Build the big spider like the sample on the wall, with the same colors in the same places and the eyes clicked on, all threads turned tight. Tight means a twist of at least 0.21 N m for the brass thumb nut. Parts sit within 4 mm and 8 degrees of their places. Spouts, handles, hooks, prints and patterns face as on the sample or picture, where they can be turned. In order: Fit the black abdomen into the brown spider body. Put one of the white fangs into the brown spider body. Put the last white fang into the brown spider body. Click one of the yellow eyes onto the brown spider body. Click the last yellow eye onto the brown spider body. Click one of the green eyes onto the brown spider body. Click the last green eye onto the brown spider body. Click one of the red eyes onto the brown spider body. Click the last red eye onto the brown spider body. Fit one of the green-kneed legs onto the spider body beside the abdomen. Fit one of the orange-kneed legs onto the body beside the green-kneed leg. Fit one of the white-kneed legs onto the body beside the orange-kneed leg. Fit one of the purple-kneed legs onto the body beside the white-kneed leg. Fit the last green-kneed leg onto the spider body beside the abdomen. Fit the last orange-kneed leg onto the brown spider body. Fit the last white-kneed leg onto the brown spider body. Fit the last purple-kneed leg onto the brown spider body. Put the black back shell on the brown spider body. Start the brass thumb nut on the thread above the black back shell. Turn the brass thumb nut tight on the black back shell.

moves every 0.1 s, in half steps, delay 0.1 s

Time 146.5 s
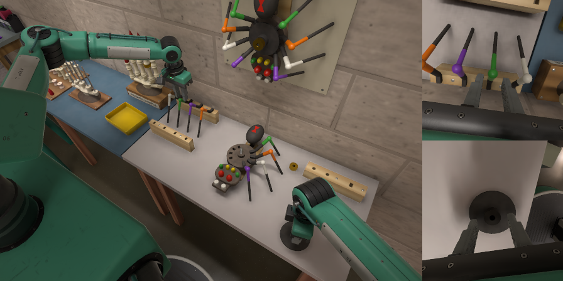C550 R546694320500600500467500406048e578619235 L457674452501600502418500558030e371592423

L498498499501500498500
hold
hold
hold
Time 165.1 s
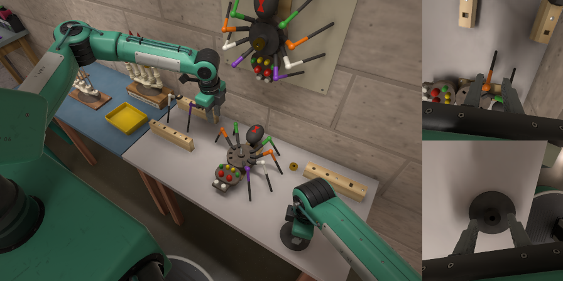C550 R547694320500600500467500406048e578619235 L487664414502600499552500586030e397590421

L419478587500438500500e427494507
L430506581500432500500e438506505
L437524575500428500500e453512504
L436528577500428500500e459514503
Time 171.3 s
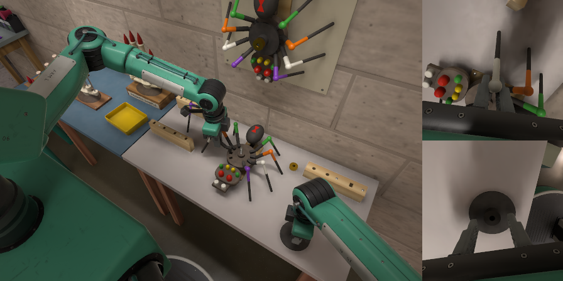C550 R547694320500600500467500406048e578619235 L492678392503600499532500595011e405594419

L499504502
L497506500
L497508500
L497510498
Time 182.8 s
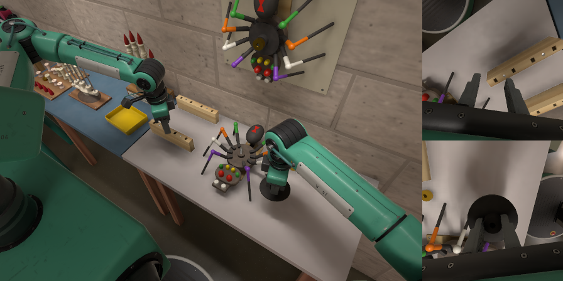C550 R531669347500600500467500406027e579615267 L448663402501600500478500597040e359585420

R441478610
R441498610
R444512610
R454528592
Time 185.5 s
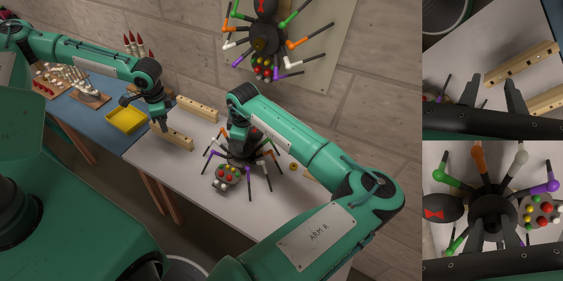C550 R511675387499600504467503406027e564620307 L447663403500600500477500597040e357586420

R500510497
R500510497
R500510497
R500510497
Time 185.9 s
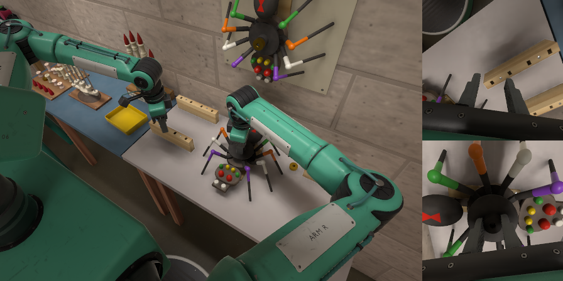C550 R511677387499600504467503406027e564621307 L447663403500600500477500597040e357586420

R500510497
R498510499
R498510499
R500510497
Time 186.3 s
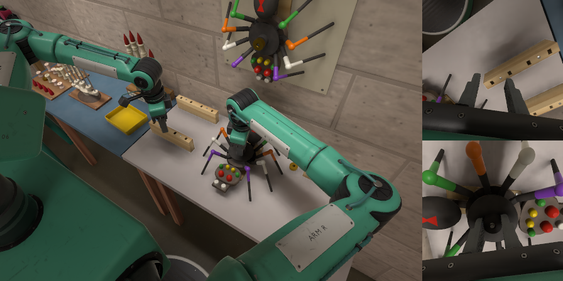C550 R511680387499600504467503406027e563622307 L446663403500600500477500597040e357586420

R500506497
R498502499
hold
hold
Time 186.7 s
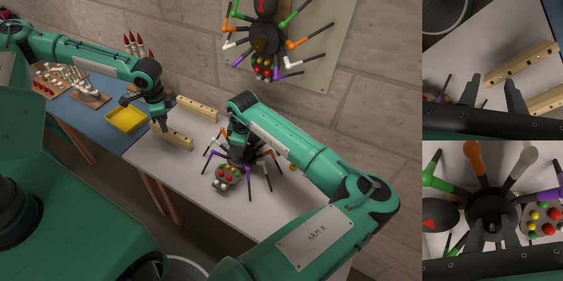C550 R511682387499600504467503406027e563623307 L447663403500600500477500597040e357586420

R500498497502500501514
hold
R500498497500500500500
hold
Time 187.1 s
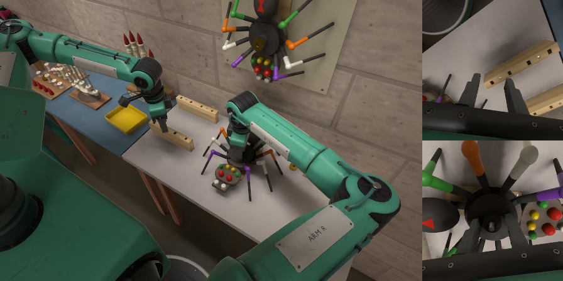C550 R511682387499600504467504406041e563623307 L446663403500600500477500597040e357586420

R500496500
R501482498
R501466496500498500500
R507452483500494500500
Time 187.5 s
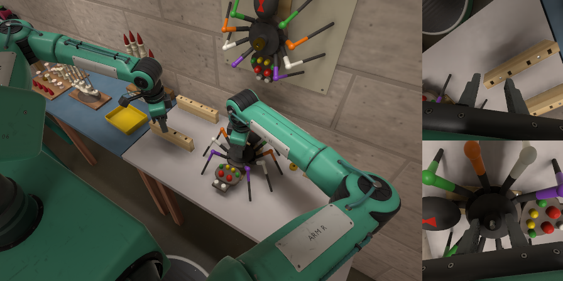C550 R511679387499600504467503406041e563623307 L446663403500600500477500597040e357586420

R519446467498488499506
R547446448498488499500
R572450436498490499500
R592466450498490499500
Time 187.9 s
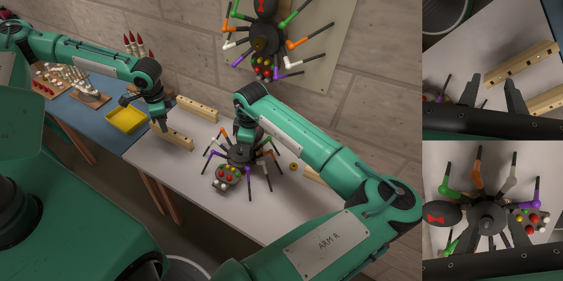C550 R518669379499600503474503404047e568617301 L446663403500600500477500597040e357586420

R599484477497490500500
R601518506497490500500
R600550522498488499500
R590578525498488499500
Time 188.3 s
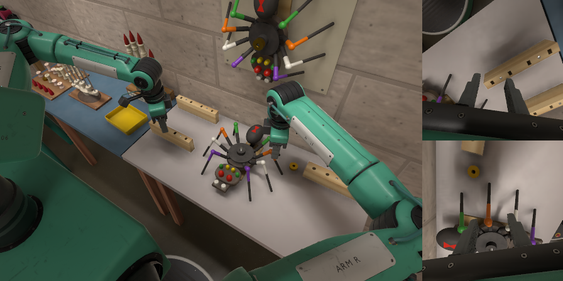C550 R539669376499600502481502402047e574615289 L447663403500600500477500597040e357586420

R583592522498488499500
R562594512498490499500
R544582504500490497500
R523558502500492497500e493520507
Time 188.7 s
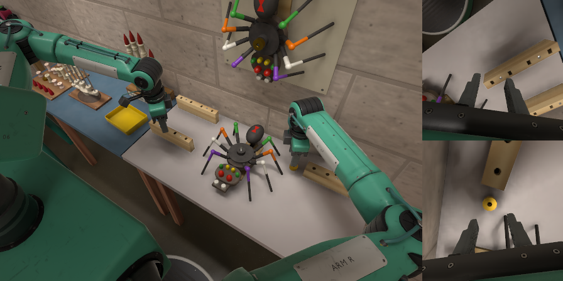C550 R555688380499600500489500401047e573622288 L447663403500600500477500597040e357586420

R508536499e494510508
R501516498501498498500
hold
hold
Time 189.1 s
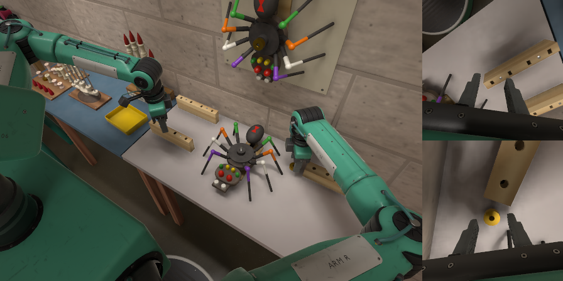C550 R557695380500600500493500400047e572625289 L447663403500600500477500597040e357585420

R498498499
hold
hold
R497498500
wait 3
R498504499
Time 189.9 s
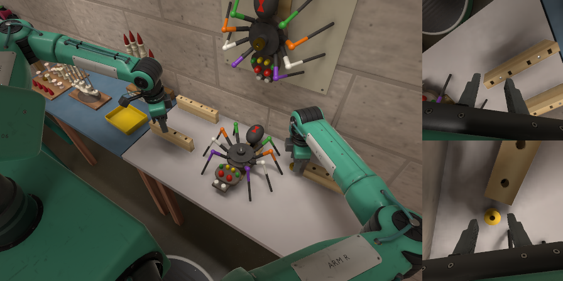C550 R557695380500600500493500400047e572625289 L447663403500600500477500597040e357585420

R498512499
R498524499
R498528499
R498522499
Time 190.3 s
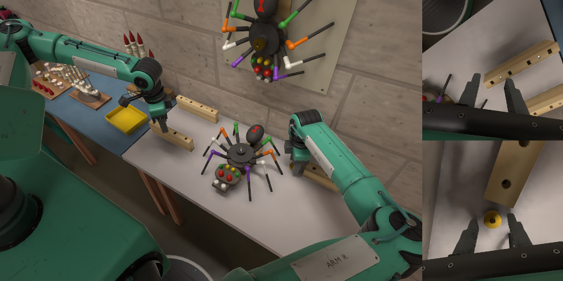C550 R557699381500600500493500400047e571626290 L447663403500600500477500597040e357585420

R498512499
R500506497
R500500497500502500460
R501498498500502500460
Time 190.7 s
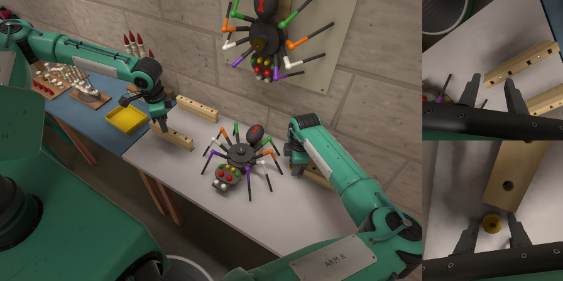C550 R557701380500600500493500400047e571628290 L447663403500600500477500597040e357585420

R500498500500500500460
hold
R498496499
R498486499
R500472497500496500500
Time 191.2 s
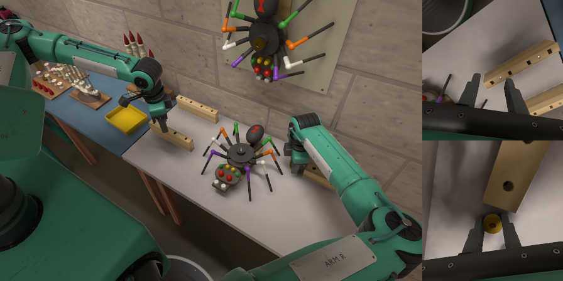C550 R557701381500600500492500400028e571628290 L447663403500600500477500597040e357585420

R494452491500484500500
R486436485500468500500
R471418472500454500500
R457408460500444500500
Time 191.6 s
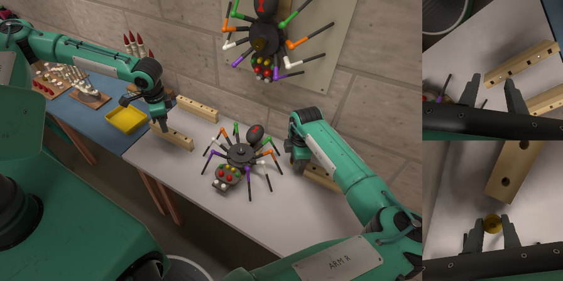C550 R556692379500600500505500400028e573623288 L447663403500600500477500597040e357585420

R443404459500438500500
R431408466500436500500
R418422481499436502500
R406444494497436500500
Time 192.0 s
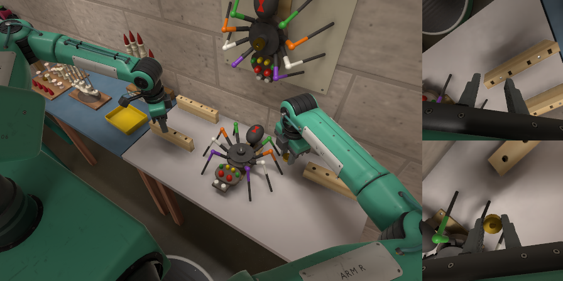C550 R545673372501600501547500412028e576615283 L447663403500600500477500597040e357585420

R396470515498436499500
R392490534500436500500
R404506552499438502500e459498589
R423516563500442500500e455506584
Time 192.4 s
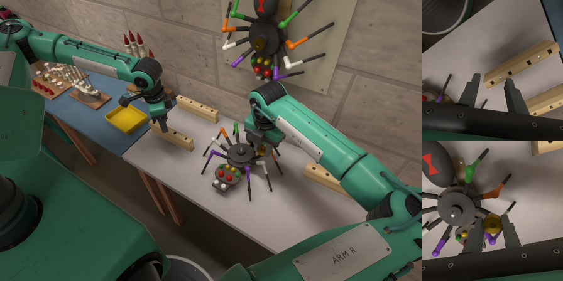C550 R524666374500600500582500443028e572612295 L447663403500600500477500597040e358585420

R449524555500452500500e460510567
R471530538502460501500
R487530518502472501500
R497522505502484501500
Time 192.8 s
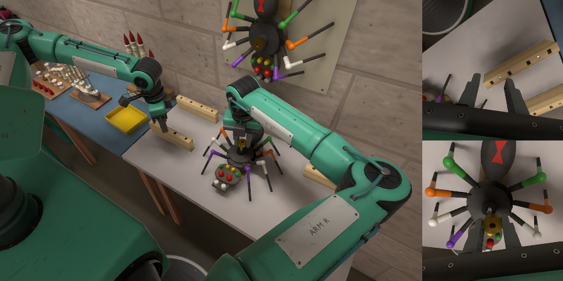C550 R512671386500600499597500477028e564613309 L446663403500600500478500597040e358586420

R500510500
hold
hold
hold
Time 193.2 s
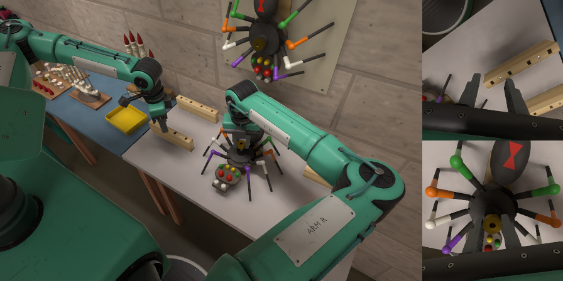C550 R511674387500600500599500484028e563615309 L446663403500600500477500597040e357586420

R501498496
hold
R501502496
R501504498
R501506498
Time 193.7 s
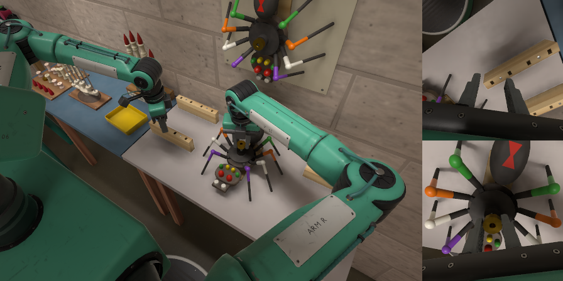C550 R511674387500600500599500483028e563615309 L446663403500600500477500597040e357586420

R500508497
R500510497
R500510497
R501510498
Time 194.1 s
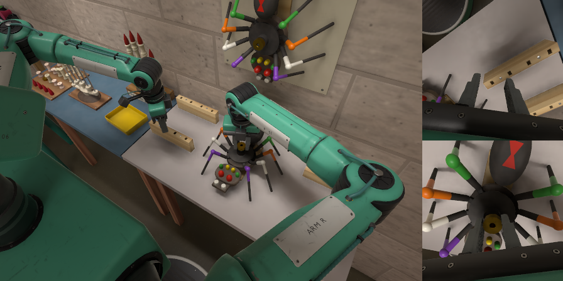C550 R511676387500600500599500483028e563616309 L446663403500600500477500597040e357586420

R501510498
R500498497
hold
hold
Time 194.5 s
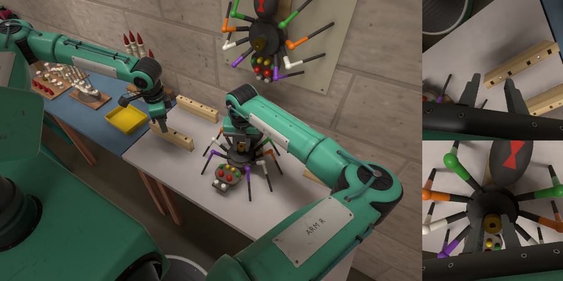C550 R511678387500600500599500483027e563617309 L446663403500600500477500597040e357586420

hold
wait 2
R501498498500546500500
R501500498500594500500
R501500498500614500500
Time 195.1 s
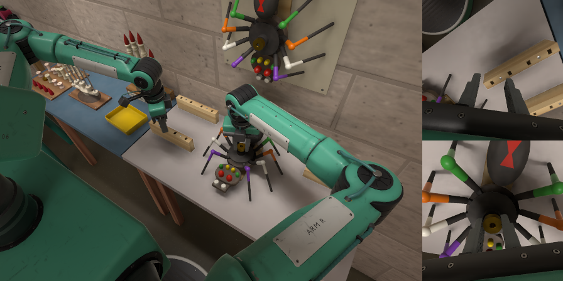C550 R511678387500600500596500471027e563617309 L446663403500600500477500597040e357586420

R501500498500616500500
R501500498502618501500
R501500498502618501500
R502500497500618500500
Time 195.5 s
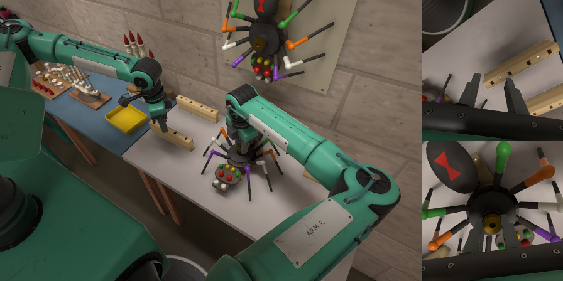C550 R511678387500600500541500409027e563620309 L446663403500600500477500597040e357586420

R502500497502612501500
R502500497502584501500
R502500497500556500500
R502500497500542500500
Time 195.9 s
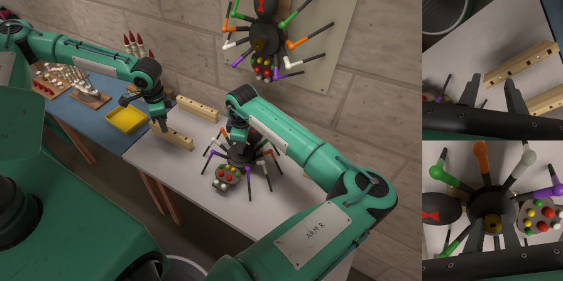C550 R511678387500600500467500406027e562622309 L446663403500600500477500597040e357586420

R502500497500540500500
R502500497500538500500
R502500497500544500500
R502500497500570500500
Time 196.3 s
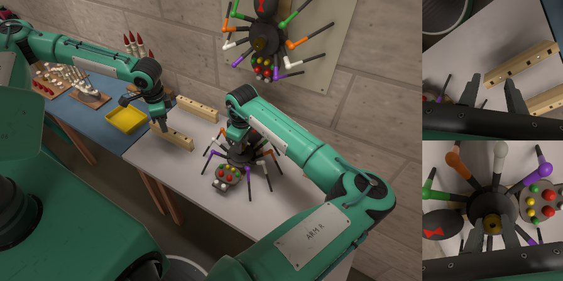C550 R511678387500600500440500420027e562623308 L446663403500600500477500597040e357586420

R502500497501598498500
R502500497501614498500
R502500497500618500500
R502500497500618500500
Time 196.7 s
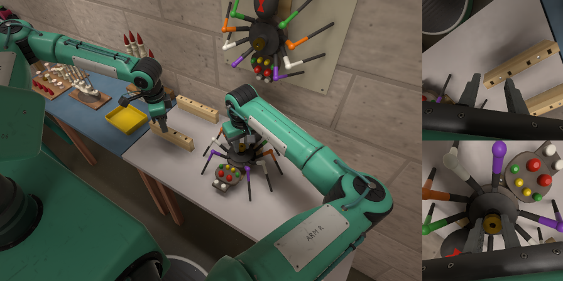C550 R511678387500600500404500473027e562626308 L446663403500600500477500597040e357586420

R502500497500616500500
R501500496500616500500
R501500496500618500500
R501500496500618500500
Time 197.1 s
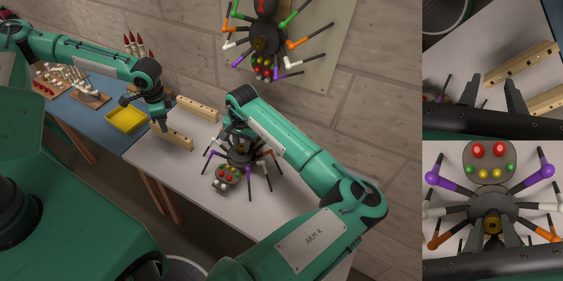C550 R511678387500600500417500555027e561629308 L446663403500600500477500597040e357586420

R501500496500618500500
R501500496500618500500
R501500496500616500500
R501500496500616500500
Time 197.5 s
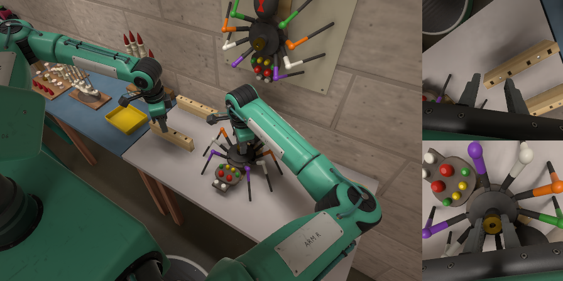C550 R511678387500600500488500599027e559634308 L446663403500600500477500597040e357586420

R501500496500610500500
R500500497500570500500
hold
hold
